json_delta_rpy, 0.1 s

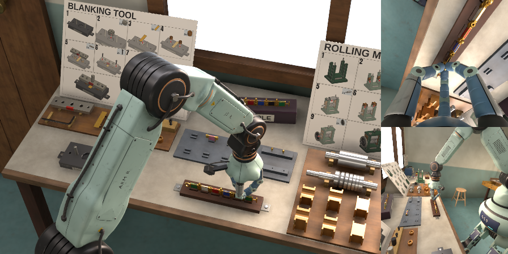R 364 -288 849, 0 1 -100, 99 -14 0, 1, tips 0 -8 146, 8 5 146, -7 4 146. Camera -641 -396 2171, 67 16 -73, 18 -98 -5

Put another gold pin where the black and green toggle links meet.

{"arm": {"grip": 0.02, "thumb": {"thumb_x": 0.0, "thumb_y": -2.3, "thumb_z": 0.3}, "index": {"index_x": 2.6, "index_y": 1.1, "index_z": 0.6}, "middle": {"middle_x": -2.2, "middle_y": 1.1, "middle_z": 0.7}}}
